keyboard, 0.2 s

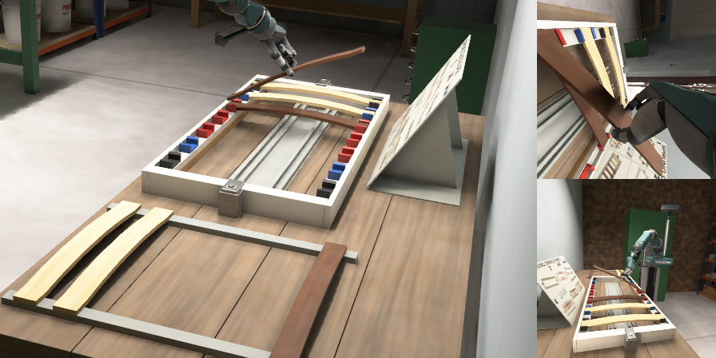R 90 482 1757, 61 77 -18, 28 0 96, 20, tips 15 22 124, 15 70 125, 7 45 63. Base. Camera 649, 3 40 92, 100 -7 0

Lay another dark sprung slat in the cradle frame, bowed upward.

> x15 B -42 0 0.0
